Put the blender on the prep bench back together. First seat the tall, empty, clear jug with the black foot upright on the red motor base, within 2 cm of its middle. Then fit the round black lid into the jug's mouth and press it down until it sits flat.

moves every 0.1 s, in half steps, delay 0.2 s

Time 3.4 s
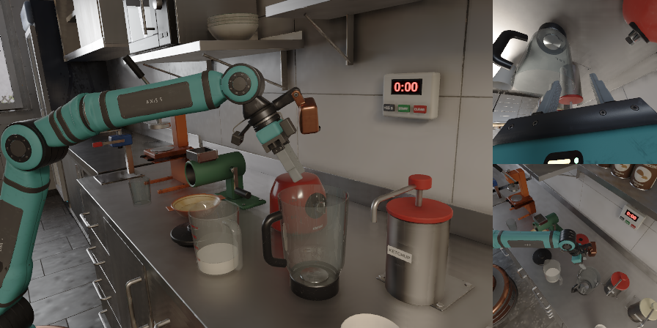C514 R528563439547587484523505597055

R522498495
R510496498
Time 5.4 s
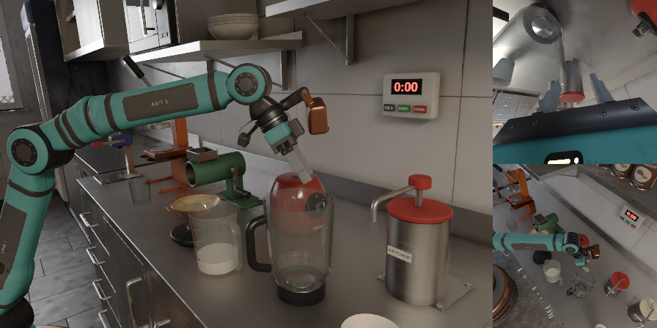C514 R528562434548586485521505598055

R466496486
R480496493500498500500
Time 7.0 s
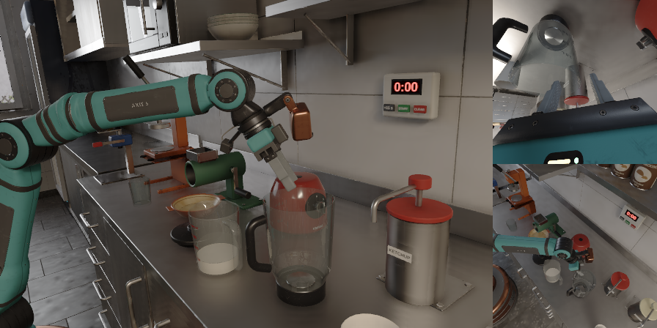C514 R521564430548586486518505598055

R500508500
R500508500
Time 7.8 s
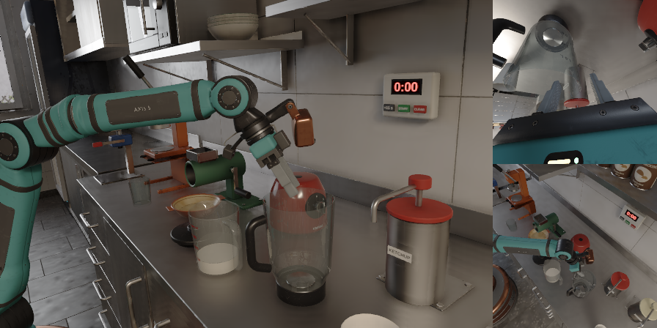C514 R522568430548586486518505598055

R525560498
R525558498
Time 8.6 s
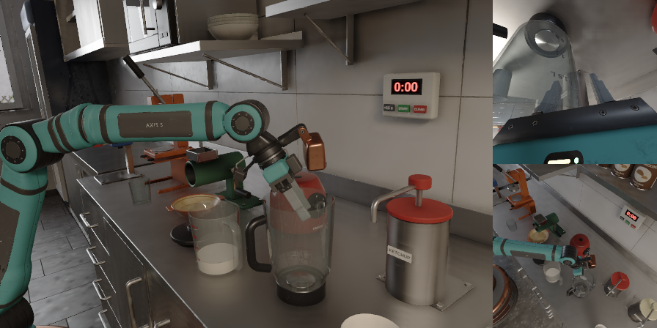C514 R528581429549586486518505598055

hold
R496496502500500500460
R496496502500500500460
R496496502500500500460
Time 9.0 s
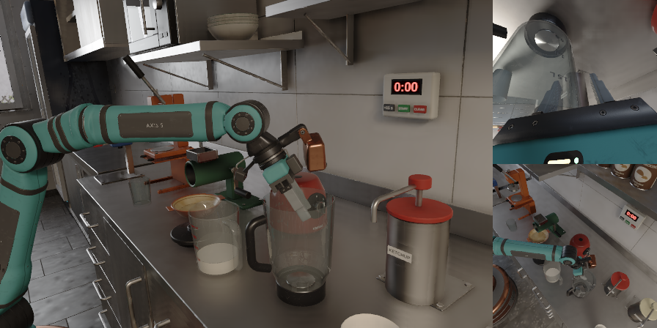C514 R528581429549586486518505598055

R498496501500500500477
hold
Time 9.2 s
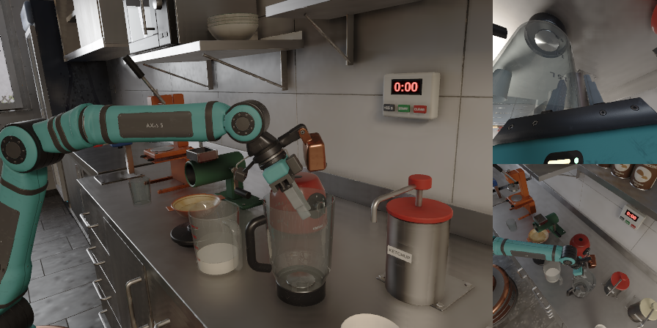C514 R528581430548586486518505598023

hold
hold
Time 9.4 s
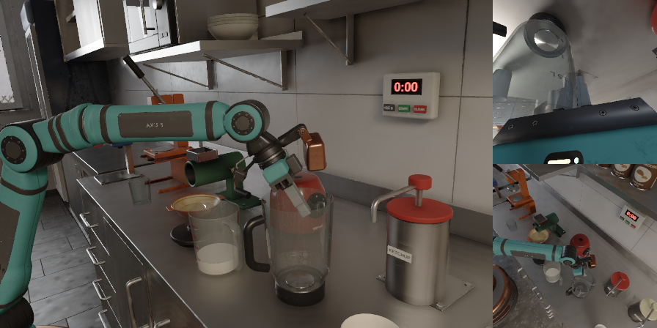C514 R528581430548587487518505598009

hold
R496474500
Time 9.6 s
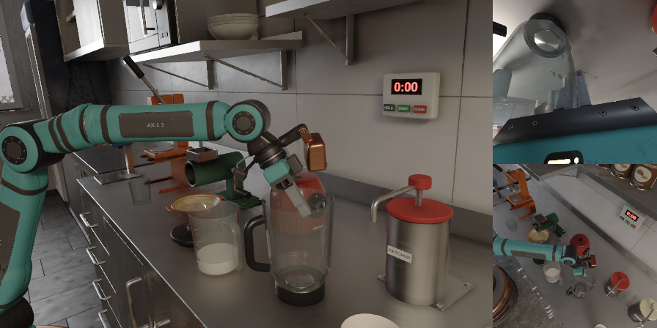C514 R528581430548587486518505598009

R496446500
R496408500
R494382500496500500500
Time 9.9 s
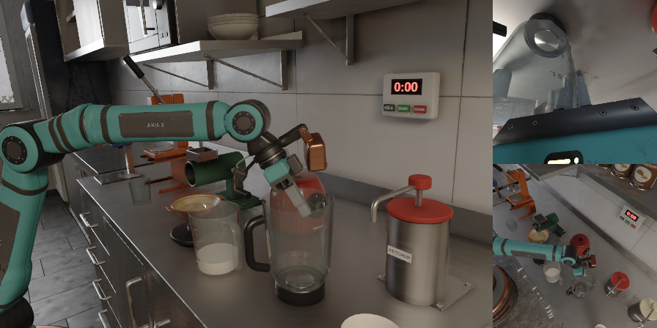C514 R528580430548587487518505598009

R494360500
R497354503
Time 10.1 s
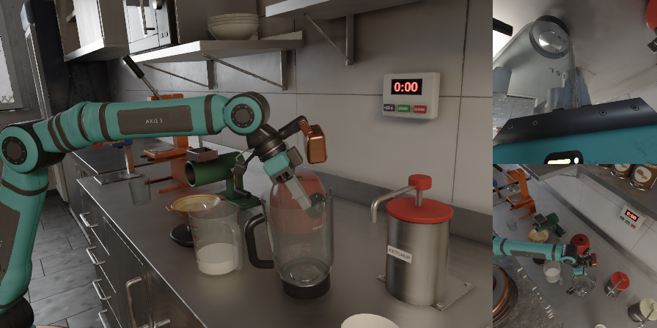C514 R528574430549587488518503598009

R497352512495498498500
R498360527
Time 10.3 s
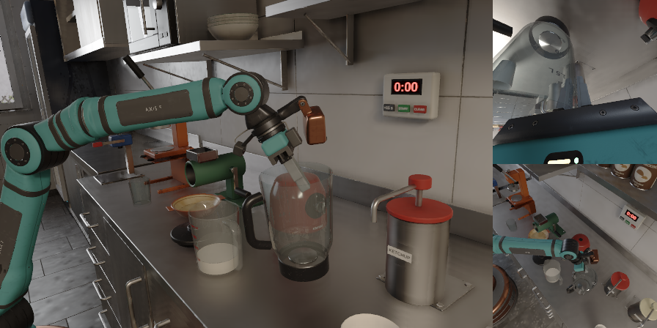C514 R528564430548587487519504598009

R501380558495494498500
R502402588496492500500
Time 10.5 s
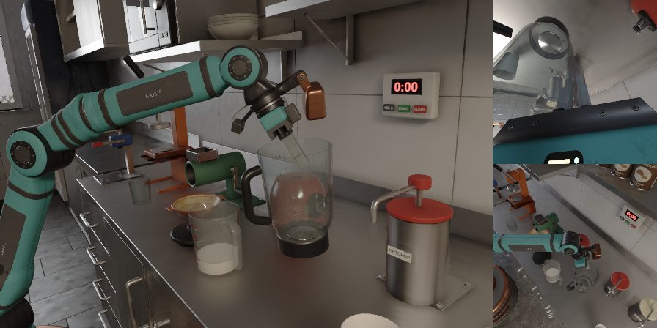C514 R528551430548587487519505598009

R506436617496490500500
R508462631496488500500
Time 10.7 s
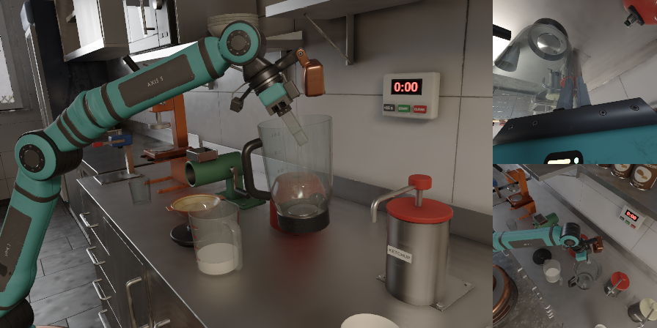C514 R528540434548587487518505598008

R508482638497488499500
R506488638497488499500
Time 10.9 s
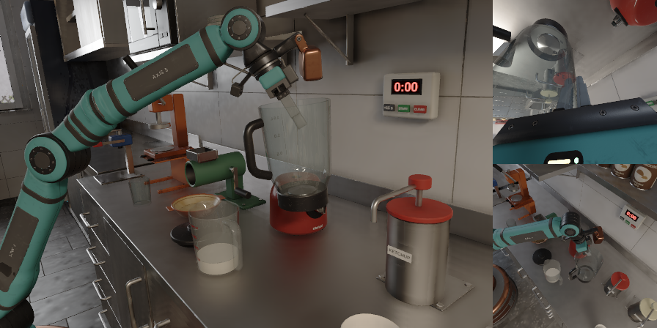C514 R529534443548587488515506599008

R506492638497488499500
R507494640496488500500
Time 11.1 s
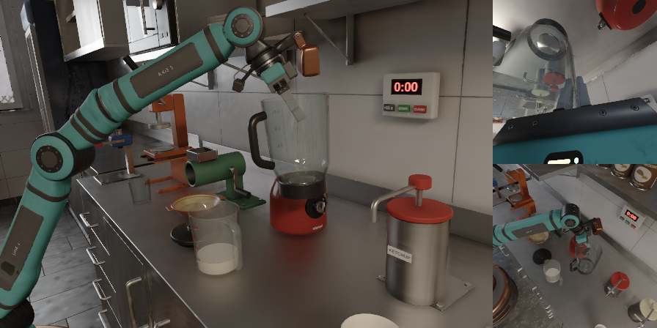C514 R530533455549587489511506599008

R507494640496488500500
R507494640496488500500
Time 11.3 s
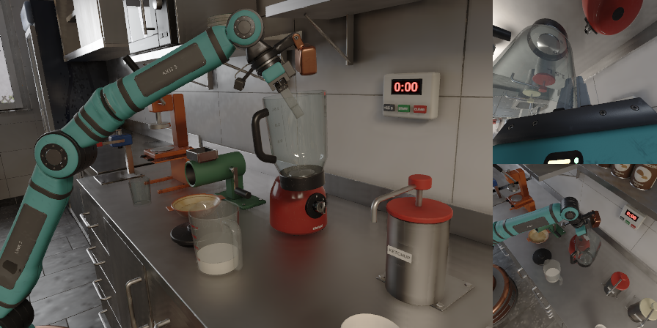C514 R531533467550586491508505600008

R507496640497488499500
R506498637497488499500
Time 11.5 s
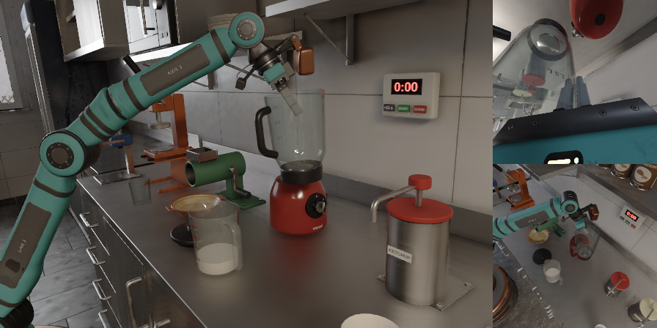C514 R532533480550586493504506600008

R505506624498488501500
R503514605496490502500
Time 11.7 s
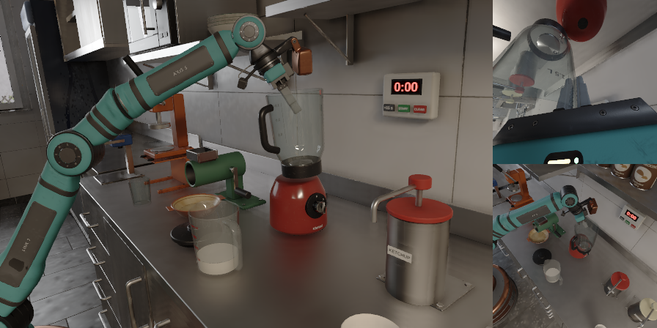C514 R534533492550586495501506600008

R501524574
R499526544496496500500
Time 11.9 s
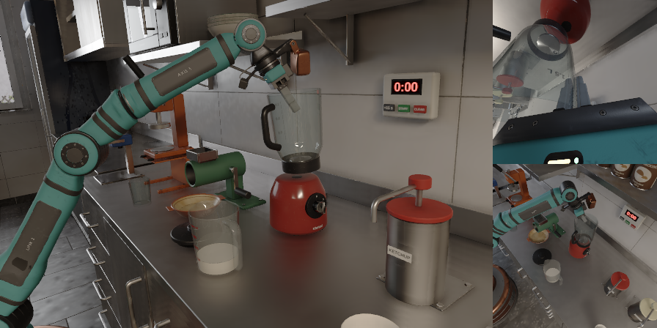C514 R534534504550586497497505600008

R495520519
R493510505
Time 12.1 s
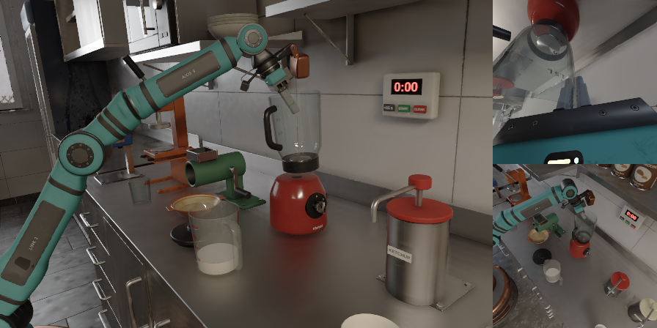C514 R535536512550587498495506600008

hold
R496496500
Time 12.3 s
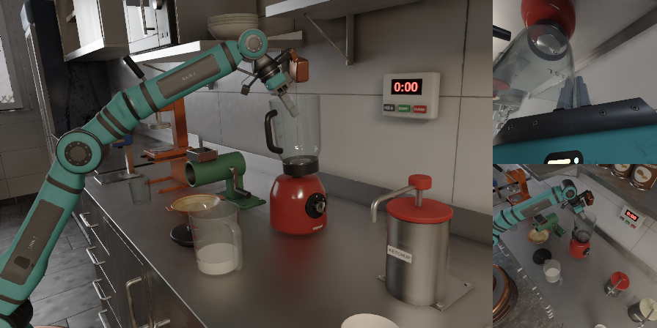C514 R535539514550586498494506600008

hold
hold
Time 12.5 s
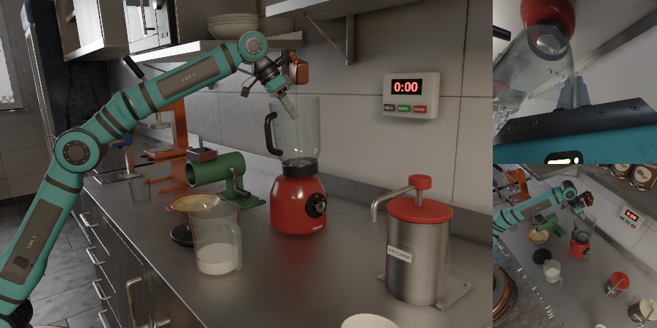C514 R535540514550587498494506600008

R496496500494500500500
R495498498494500502500
R495502498495500504500
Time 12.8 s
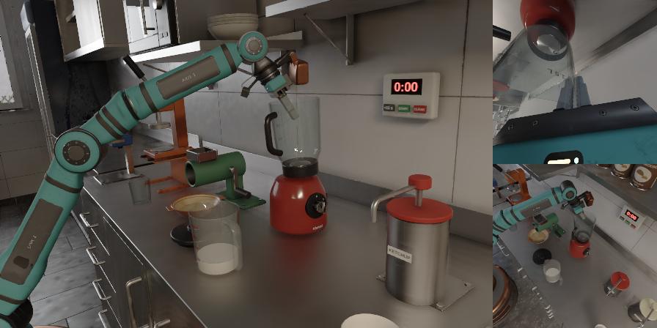C514 R535540514550587498494506600008

R494504496496500506500
R494504496497500508500
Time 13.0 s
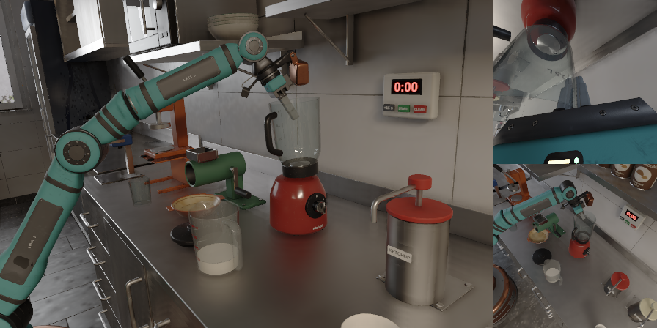C514 R535541514549587497494507600008

R493506499
R496506500497500503500
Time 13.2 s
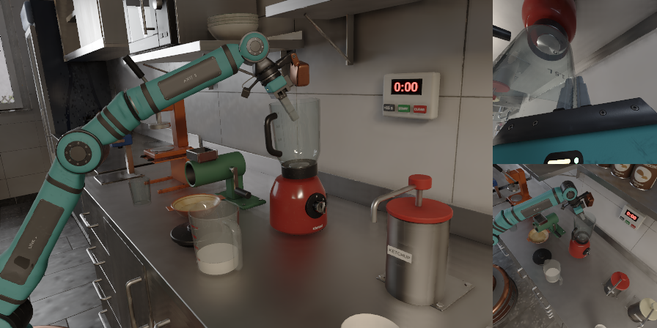C514 R535541514548588497494506600008

R494504500
R494506500496500502500
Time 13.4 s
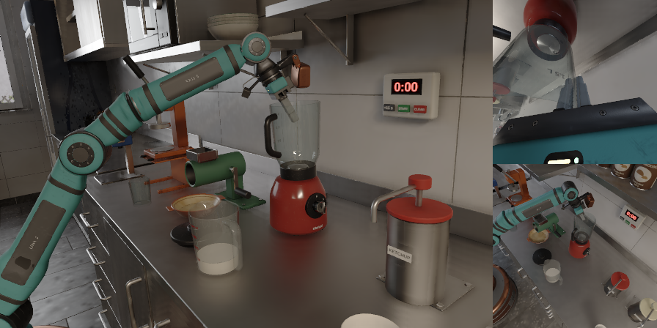C514 R535543514546589497494506600008

R496492500
hold
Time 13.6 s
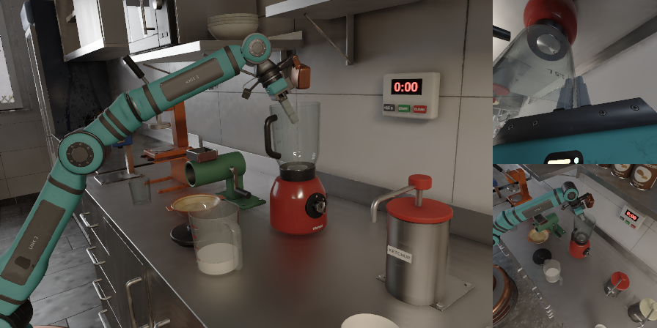C514 R535543514546589497494506600008

hold
hold
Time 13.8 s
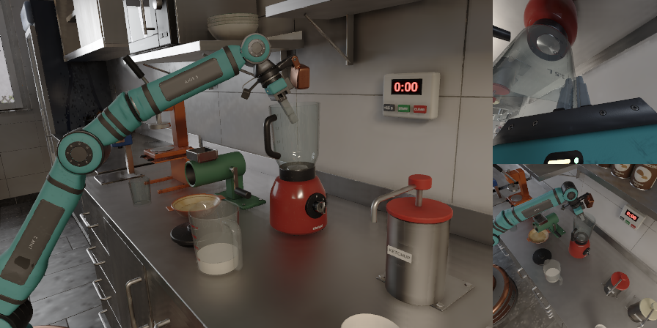C514 R534543514545589497494507600008

hold
R496492500
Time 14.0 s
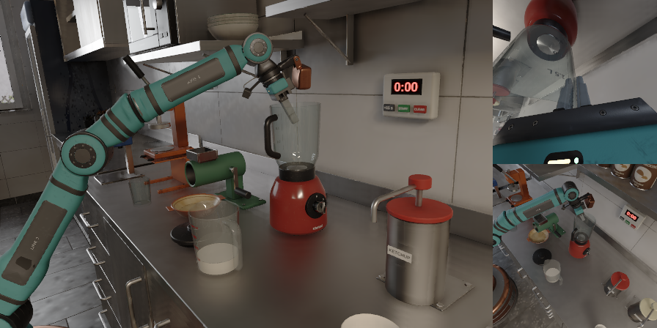C514 R535543514544590497494506600008

R496498500500500500540
R496498500500500500540
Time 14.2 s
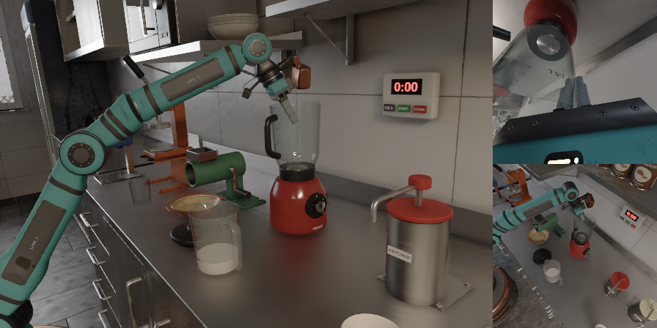C514 R535543514545589498494506600008

R496498500498500501532
hold
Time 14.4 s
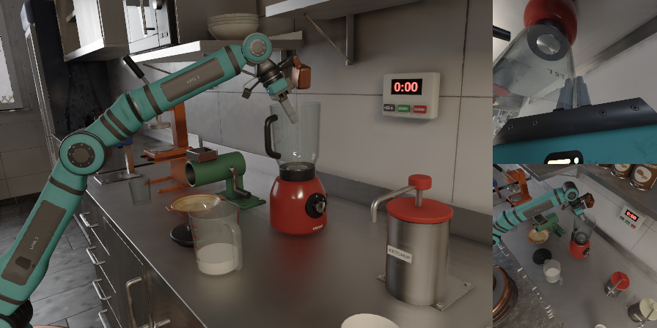C514 R535543514545589498494506600018

hold
hold
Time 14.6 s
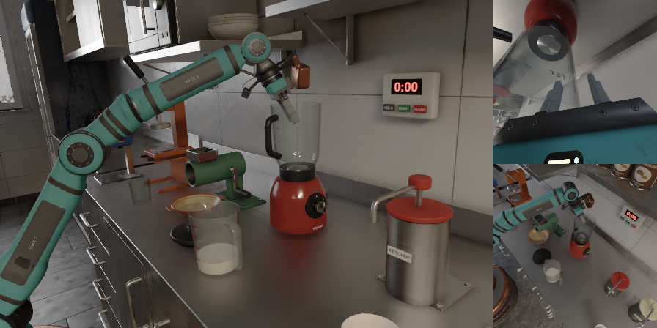C514 R535543513545589498494506600050

hold
hold
